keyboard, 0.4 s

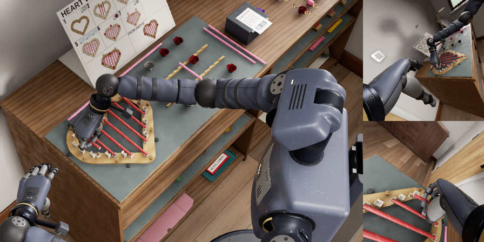R -203 1580 960, 1 100 0, -66 0 -75, 0, tips 17 38 105, 19 54 108, 6 45 62, -10 43 56, -22 42 51. L -271 1374 685, 8 91 40, -8 40 -91, 96, tips 15 12 123, 21 -106 124, 4 -106 125, -13 -107 122, -28 -104 102. Camera 1621, 5 83 56, 100 -5 0

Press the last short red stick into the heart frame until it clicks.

R> a4 f10 s3
